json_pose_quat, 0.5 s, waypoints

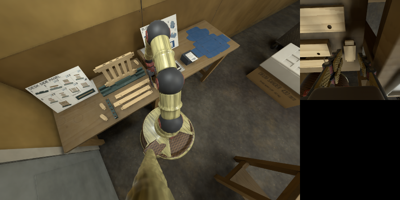R 434 -253 46, -41 4 -91, -11 -99 0, 43. Base. Camera 23 151 955, 30 -25 -92, -63 -77 0
{"arm": {"position": [0.434, -0.253, 0.046], "rotation": [0.011, -0.977, 0.054, 0.208], "gripper": 0.043}, "base": [0.000, 0.000, 0.000]}

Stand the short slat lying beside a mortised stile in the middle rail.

{"arm": {"position": [0.433, -0.253, 0.026], "rotation": [0.013, -0.977, 0.050, 0.206]}}
